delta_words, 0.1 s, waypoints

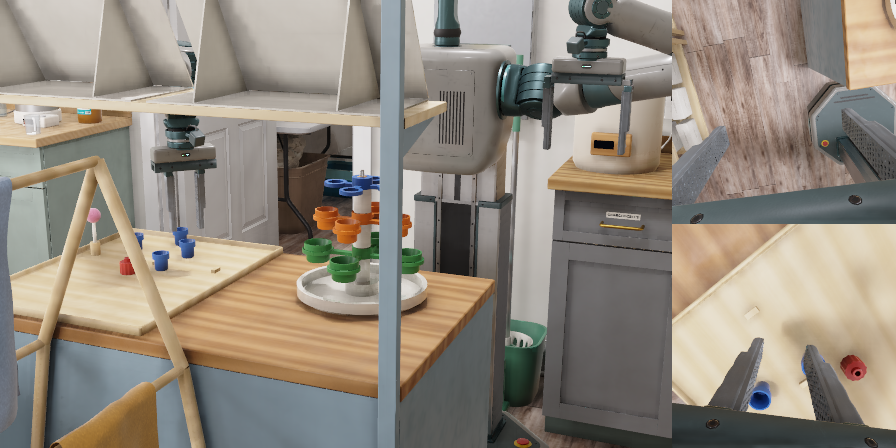R -318 505 1907, 0 100 0, -93 0 -37, 46. L 473 315 1763, 0 100 0, -91 0 42, 128. Base. Camera 618, 0 26 97, 100 0 0

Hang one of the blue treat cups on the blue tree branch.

R left 37 down 24 away 8 cw 1 L right 0 B500499500
